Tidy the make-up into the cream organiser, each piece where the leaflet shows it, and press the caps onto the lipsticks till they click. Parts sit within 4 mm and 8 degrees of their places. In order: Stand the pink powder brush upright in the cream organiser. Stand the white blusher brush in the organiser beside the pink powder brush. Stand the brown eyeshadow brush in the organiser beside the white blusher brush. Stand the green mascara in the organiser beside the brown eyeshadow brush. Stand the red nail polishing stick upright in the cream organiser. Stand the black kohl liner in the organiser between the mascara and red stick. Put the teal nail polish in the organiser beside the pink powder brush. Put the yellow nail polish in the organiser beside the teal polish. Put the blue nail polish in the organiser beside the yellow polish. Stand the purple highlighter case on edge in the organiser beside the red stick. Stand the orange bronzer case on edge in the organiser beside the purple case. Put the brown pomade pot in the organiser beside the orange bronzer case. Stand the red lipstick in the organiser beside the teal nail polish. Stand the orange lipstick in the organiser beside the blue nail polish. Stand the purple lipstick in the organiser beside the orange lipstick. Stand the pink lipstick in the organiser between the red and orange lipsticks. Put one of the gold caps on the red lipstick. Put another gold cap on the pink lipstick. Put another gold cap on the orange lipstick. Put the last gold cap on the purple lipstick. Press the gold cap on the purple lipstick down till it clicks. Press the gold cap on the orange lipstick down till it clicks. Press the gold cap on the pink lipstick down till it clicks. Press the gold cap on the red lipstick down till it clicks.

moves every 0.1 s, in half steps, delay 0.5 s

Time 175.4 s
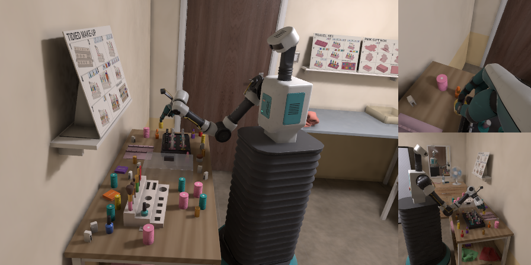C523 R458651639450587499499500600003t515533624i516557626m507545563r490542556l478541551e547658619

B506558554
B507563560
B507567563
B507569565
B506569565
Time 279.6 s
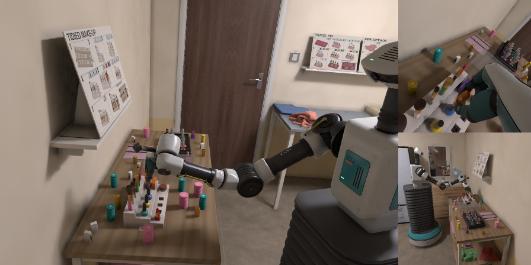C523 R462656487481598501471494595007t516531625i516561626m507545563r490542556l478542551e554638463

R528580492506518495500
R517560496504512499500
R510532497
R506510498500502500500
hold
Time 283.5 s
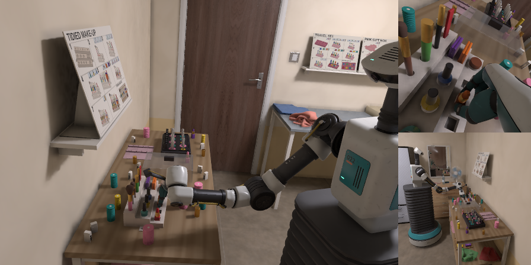C523 R474684484475597498499501600009t516529625i515562626m507545563r490542556l478542551e567651462

R510468499i499500500r500500502
R516440500500500503500t500505499i500497500r500499504l501500504
R515412506501498507500t501509498i501492499m500501499r500500501l501501500
R513400510499494511500t500501500i501500500m500500501r500500503l500500501
R512408514499492514500t500502500i500497500m500500501r500500501
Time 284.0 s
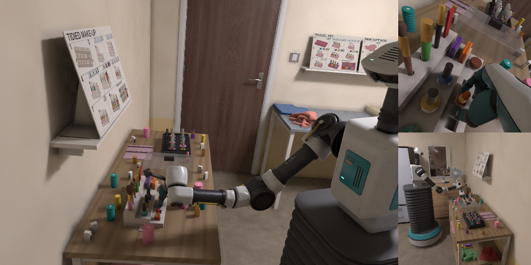C523 R474684484475597498499501600018t515524625i515572625m507543570r490541561l478540555e567651462

R510432512500492513500t499495501i499503501m500500502r500500502
R506462508t500501500i500497500
R501484502500498503500t500497500i500499500
R502496499t500498500
hold
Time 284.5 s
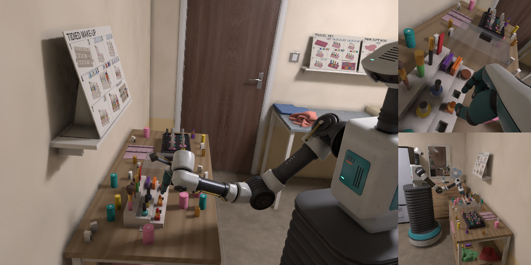C523 R477664486468595497495502600013t515529624i516570625m506543573r490540565l478539559e567652465

hold
B501498498
B502491494
B504482488
B506473482
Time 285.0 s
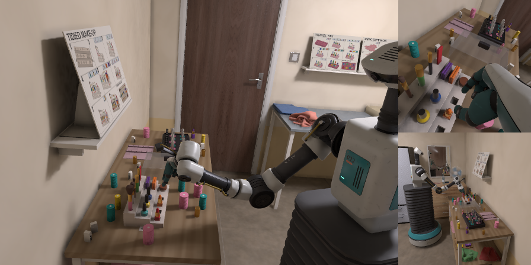C523 R478660487465594496493502600015t515526624i516568625m506543574r490540566l478539559e568652467

B508464475
B509457470
B511449464
B512443460
B513439457
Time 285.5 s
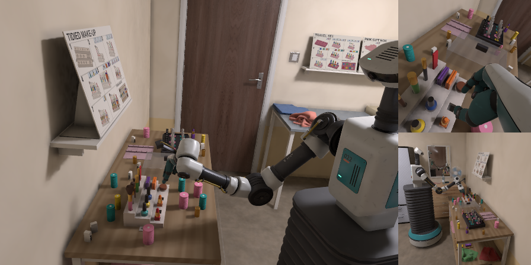C523 R477660495465594497495501600015t515526624i516568625m506543574r490540566l478539559e567652471

B513434454
B514431453
B514429451
B514429450
B513430451
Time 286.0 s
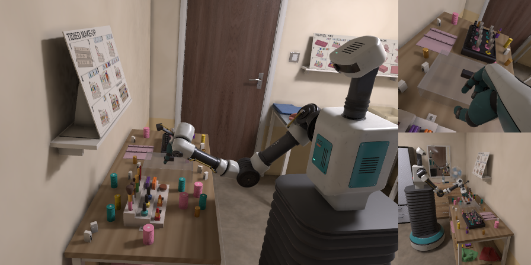C523 R476660543465594502509501600015t515526624i516568625m506543574r490540566l478539559e561652509

B513433453
B513437456
B512442459
B511448464
B510454468
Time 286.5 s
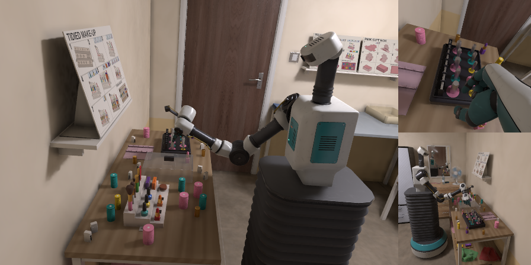C523 R484660604466594508526502596015t515526624i516568625m506543574r490540566l478539559e562652554

B509461473
B507470479
B505479485
B503488492
hold
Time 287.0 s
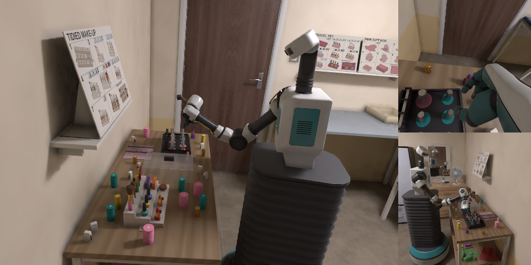C523 R498660651467594513540502592015t515526624i516568625m506543574r490540566l478539559e568652590

hold
R500496497
hold
hold
hold
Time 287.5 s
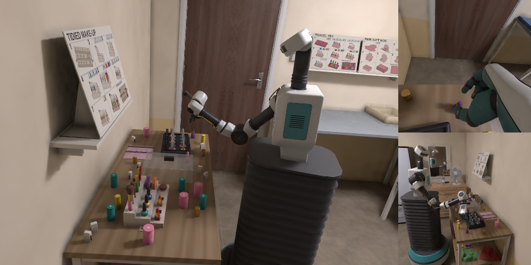C523 R504660666468594514544502590015t515526624i516568625m506543574r490540566l478539559e571652602

hold
hold
R506506500504498505500i500501500
R511516504506494510500t500505499i500496499m500500499r500500499
R518524509507492515500t500501500i500501500m500500501r500500501
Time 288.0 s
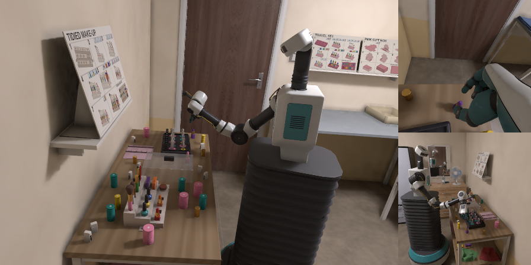C523 R504660666468594514544502590015t515526624i516568625m506543574r490540566l478539559e571652603

R519524510510490518500t500504499i500497499m500500499r500500499
R518530509510490515500t501507499i501494499m500500497r500500497l501501498
R514532504507492512500r500500497l501501497
R508520501504496507500i500495499m500500497r500500497
Rt499493501i498505501m500500502r500500502l500500502
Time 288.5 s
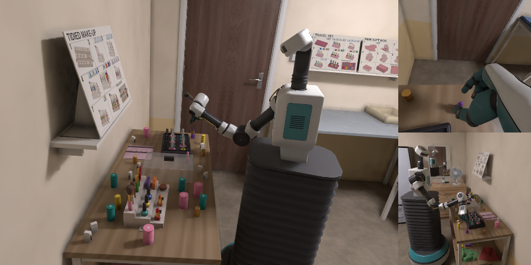C523 R505662666463592516542501591013t515528624i516567625m506543573r490540565l478539559e575654603

R500496497r500500502l500500502
hold
Ri500502501m500500502r500500502l500500501
R502512499
R500540500r500500501
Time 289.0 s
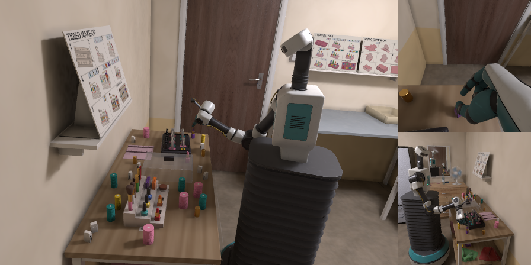C523 R508669669453587518536500593004t516534623i516562624m506543570r490540563l479540557e587661603

R502558499
R502556499
R502534499
R500514497
R502502496
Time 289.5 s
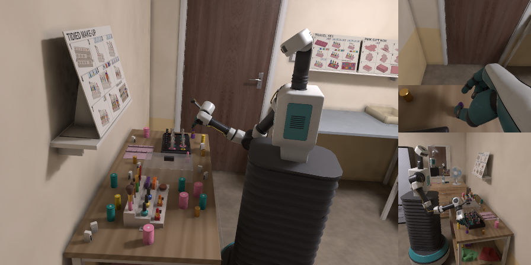C523 R508671669453587518536500593014t515526624i515568626m506543574r490540566l478540559e587661603

hold
hold
Rt500504501i500494500
hold
Rt500505500i500494500
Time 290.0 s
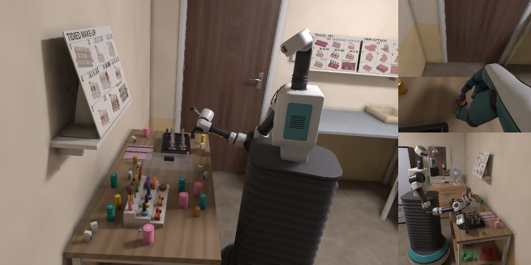C523 R507681669453587518536500593015t515526624i515568626m506543574r490540566l478540559e590663601

Rt500506500i500493500
Rt500506500i501494500
Rt500505500i501493500
Rt501503498i501495498
Rt501508497i502491497m500500498r500500498l501500498
R502494499t501510496i502490496m500500497r500500497
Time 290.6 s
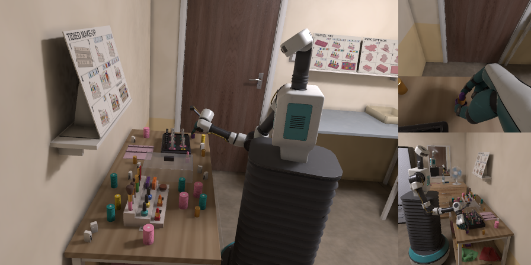C523 R508681669453587518536500593008t515530625i515563626m506543574r490540566l478540559e590663601

R502476499t501511497l501500497
R502452499m500500497r500500497
R502428496501496502500t501509498m500500497r500500497l500500498
R505414493501494504500m500500497l500500498
R508406491502490506500m500500497r500500497l500500498
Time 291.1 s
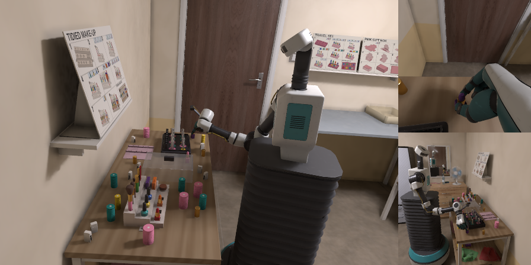C523 R508681669453587518536500593004t515532624i516559626m506543573r490540565l479540558e590663601

R509412489501488507500
R509424492501486507500m500500497r500501497l500501498
R509442492501488507500
R506468495501492504500m500500497r500501498l500501498
R503486495
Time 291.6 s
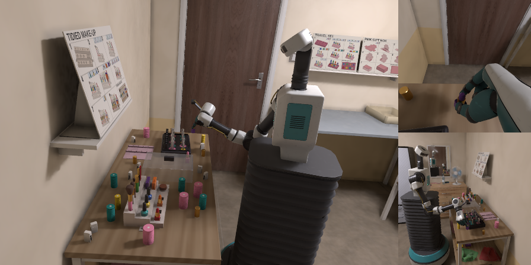C523 R508667668451586517533500594003t515533625i517559626m506543569r490540561l479540555e589661605

Rm500501498r500501498l500501498
hold
hold
Rt502510497m500501499r499502499 B500501503
B498506510
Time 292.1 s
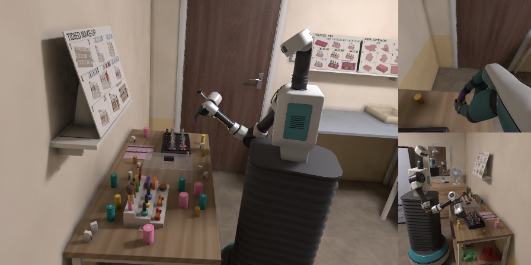C523 R510653667446583513525501597003t515533625i517559626m507544565r490541558l478541552e590660609

B496512521
B494519534
B491524545
B489530555
B487534563
B486538570
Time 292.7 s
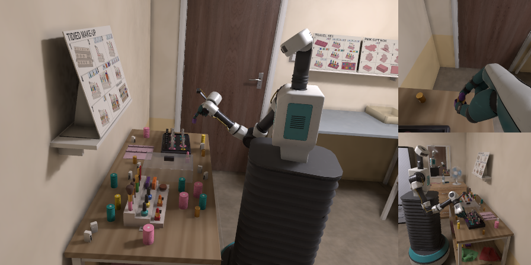C523 R507654664445583512523501597004t516533624i516559626m507545563r490543555l478542551e588660606

B484541577
B483543581
R503496497501500502500 B483544582
B483544582
B483544582
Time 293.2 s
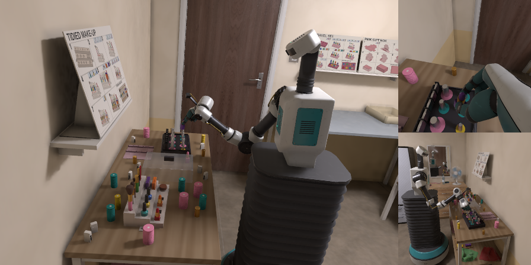C523 R486653626444583501504501600004t516533624i516559626m507545563r490543555l478542551e576660583

B484542577
B485539572
B486535566
B488531558
B491526547
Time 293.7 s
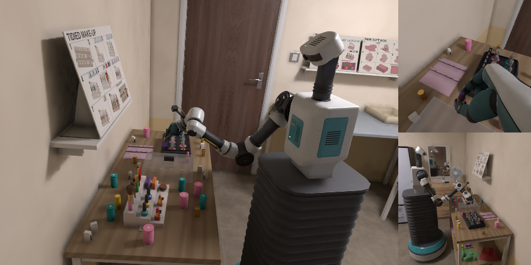C523 R469654562446583486475501597004t516533624i516559626m507545563r490543555l478542551e567660546

B493520536
B496513525
B498507514
hold
hold
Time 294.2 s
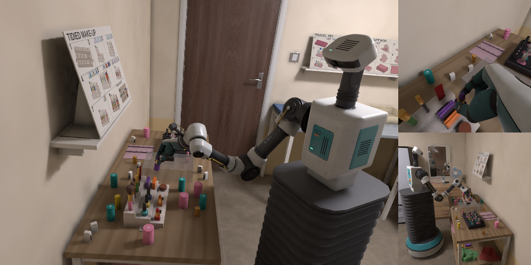C523 R469653508451583473453501588004t516533624i516559626m507545563r490543555l478542551e568660518

hold
hold
hold
hold
hold
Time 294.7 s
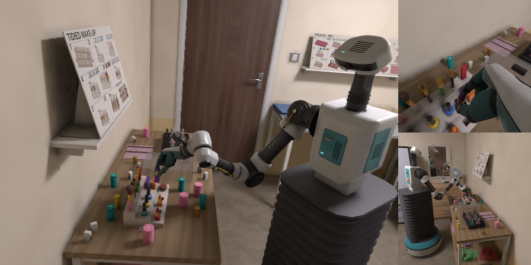C523 R471654493452583470448501585004t516533624i516559626m507545563r490543555l478542551e569660512

R503500500
R508520504498494504500
R514544507498488507500
R520570512496480511500
R524580513495476512500
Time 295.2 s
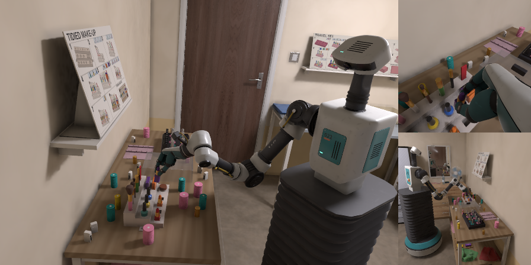C523 R471653494452583470448501585004t516533624i516559626m507545563r490543555l478542551e569660512

R523576512495478512500
R519560510495482509500
R511532504
R506510500500496503500
hold
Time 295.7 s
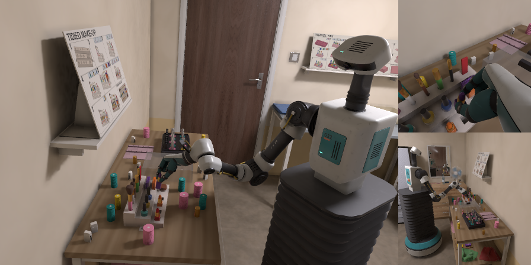C523 R474666496451579463438499578004t516533624i516559626m507545563r490543555l478542551e580664524

hold
hold
hold
hold
R499496498
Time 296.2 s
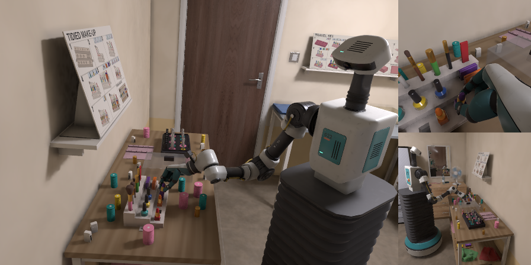C523 R476675497451576457432498573004t516533624i516559626m507545563r490543555l478542551e587664532

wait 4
R503498497
R503502497501502502500
R504504499
R504504499
R507502502
R507500505
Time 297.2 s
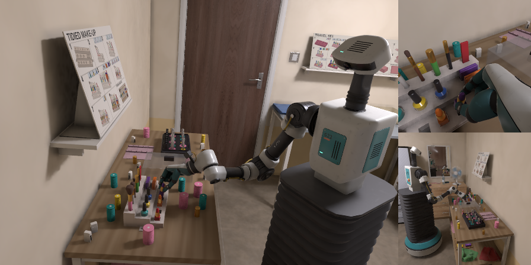C523 R476675497451576457432498573004t516533624i516559626m507545563r490543555l478542551e586664532

R507498505
R505498503
R503500500502500499500
R502502499505500496500
R498502494506500492500
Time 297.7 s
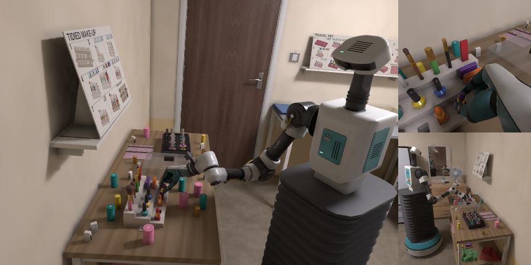C523 R477676497450576458432497574004t516533624i516559626m507545563r490543555l478542551e588664532

R495504491509500489500
R494504490511500488500
R494506492512500490500
R494504492512500490500
R496506493511500488500
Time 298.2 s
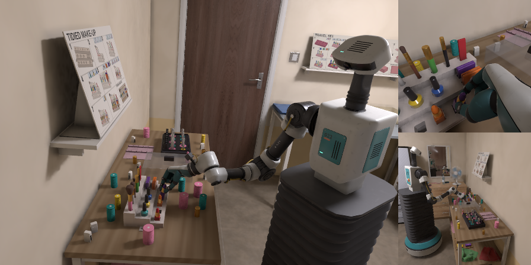C523 R477677498452577459432497574004t516533624i517559626m507545563r490543555l478542551e587665531

R495502491509500489500
R498502494508500494500
hold
R502496499502500499500
hold
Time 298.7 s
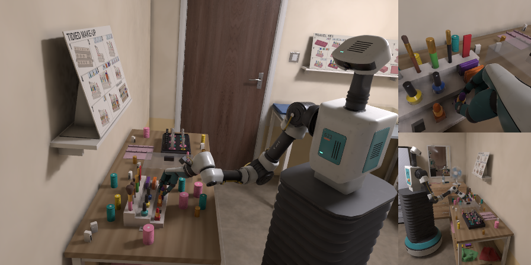C523 R475679496460585467432496573004t516533624i517559626m507545563r490543555l478542551e583665523

hold
R503496500t501506499i500493498
R503494500t500501500i500498500
Rt500498500i500502500
R503494500t500497500i500504500
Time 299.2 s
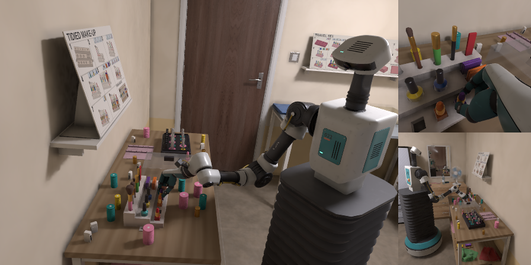C523 R475680495464588471432496573004t516533624i517559626m507545563r490543555l478542551e581665520

R503494500t500494499i500508499m500500501r500499501l500500501
R506490500t499493499i499508499m500499505r500498504l500498504
R509480505t499496500m500499504l500499503
R513466510i499502500m500498507r500498506l501498505
R516444516505494496500m500499507r500500504l501500503
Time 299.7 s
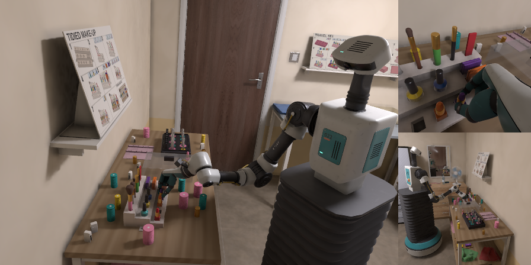C523 R475680495464588471432496573006t516531625i516560626m507545562r490543555l478542551e581665520

R518430521509488492500m500498504r500500503l500500503
R512424524515484490500i500499500m500500502r500500502l500500502
R509432524515482487500m500500502r500500502
R505450519514484488500r500500502l501500501
R504468515511486491500r500500502l501500501
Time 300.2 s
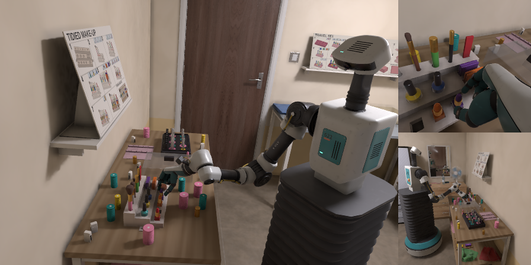C523 R476677497463588471432496573016t515525624i515568625m507544567r490541560l478540554e581664522

R505484506m499501501
hold
Rl500499501
hold
hold
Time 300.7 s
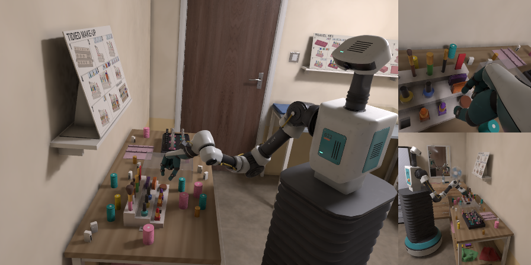C523 R479662503474594477423495564015t515525625i515568625m507543573r490541564l478540558e573659531

B499498497
B496491487
B492482473
B489473460
B486466451
B484462445
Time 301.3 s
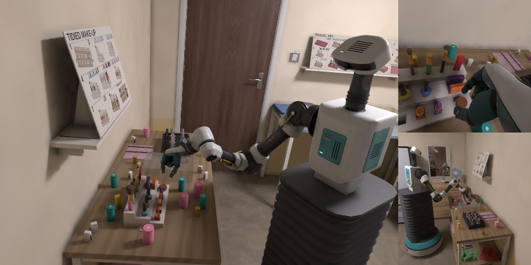C523 R479660504477595478421495561015t515525625i515568625m506543574r490541566l478539559e572657533

B483463445
B484466449
B487471457
B491479468
B495489483
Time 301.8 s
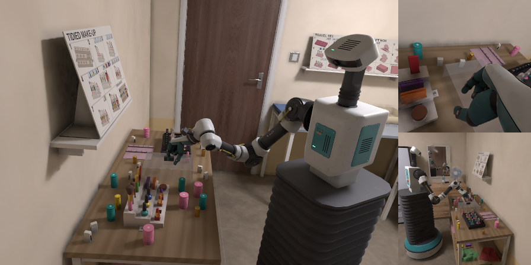C523 R484661542474595481431495572015t515525625i515568625m506543574r490541566l478539559e580657558

hold
hold
hold
hold
hold
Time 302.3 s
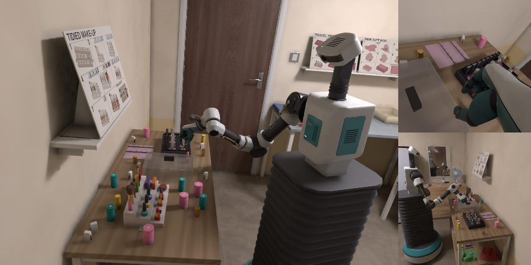C523 R494660577471595485441495580015t515525625i515568625m506543574r490541566l478539559e590658578

hold
hold
hold
hold
hold
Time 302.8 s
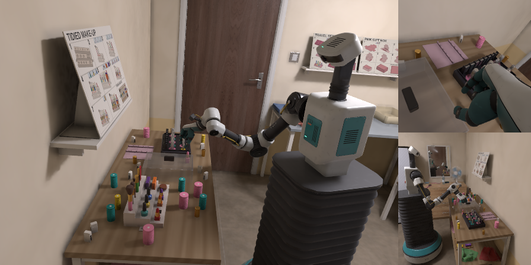C523 R493660576472595485441495580015t515525625i515568625m506543574r490541566l478539559e590657579

R505502506503494495500
R510508512508486488500
R515512521514478483500
R518512524516474479500
R520516527518472477500
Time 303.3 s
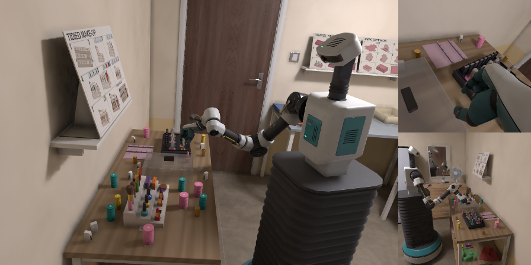C523 R493660576472595485441495580015t515525625i515568625m506543574r490541566l478539559e590657579

R519520526516472476500
R515524521515476480500
R513522515511482485500
R509514508506490492500
hold
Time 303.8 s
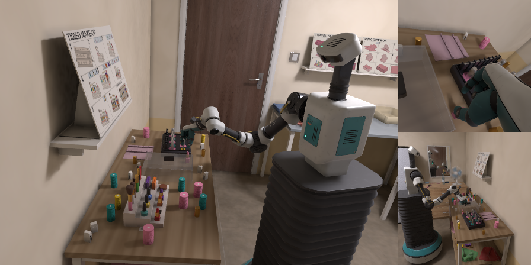C523 R497664582488599492427496568015t515525625i515568625m506543574r490541566l478539559e591654587

hold
hold
R500524497
R500552497502500499500
R502562499
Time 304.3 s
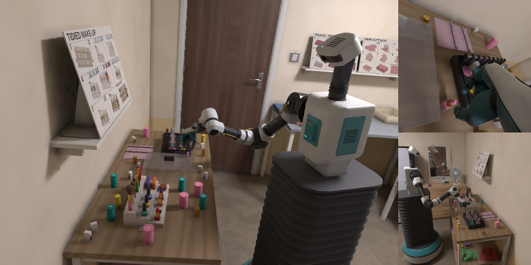C523 R500669586500600500418500557015t515525625i515568625m506543574r490541566l478539559e593652590

R502546499
R502526499
hold
hold
hold
Rt500506500i500495500
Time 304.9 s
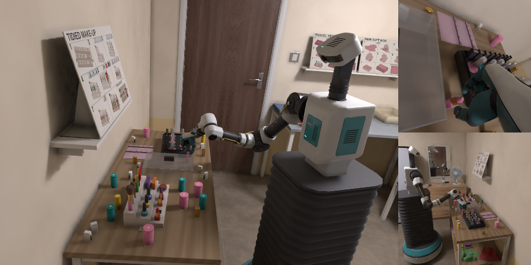C523 R500679586501600500418500557015t515525625i515568625m506543574r490541566l478539559e596656586

hold
Ri500495500
Rt500505500i500495500
Rt500505500i500495500
Rt500505500i501494500
Rt500502499i500497499
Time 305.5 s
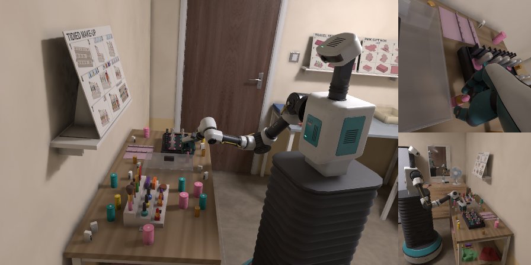C523 R500681586501600500418500557014t515526625i515567625m506543574r490541566l478539559e596656586

Rt500506498i501494498m500500499r500500499l501500499
Rt501509497i501491497m501500497r500500497l501501497
hold
R502486499t501510497i501491497m500500497r500500497
R502466499m500500497r500500497l501500498
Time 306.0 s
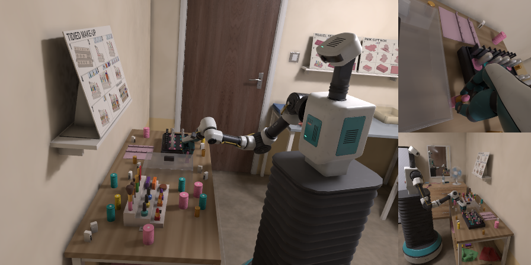C523 R500681586500600500418500557004t515533625i516561626m506543574r490541566l478539559e596656586

R500440497501502502500m500500497l500500498
R496420493503506503500m500500497r500500497l500500498
R493410488503510503500m500500497r500501497l500500498
R489406483505514503500
R489420483507514505500m500500497r500501497l500501498
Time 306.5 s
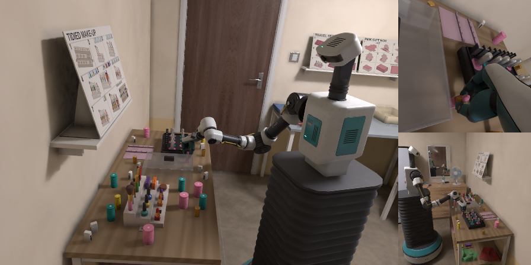C523 R500680586500600500418500557003t515534624i516560626m506544571r490541562l479540556e596655587

R490436482507514505500
R494460487504510502500m500500497r500501498l500501498
R496478493501506502500
hold
Rm500501499r500501499l500501499
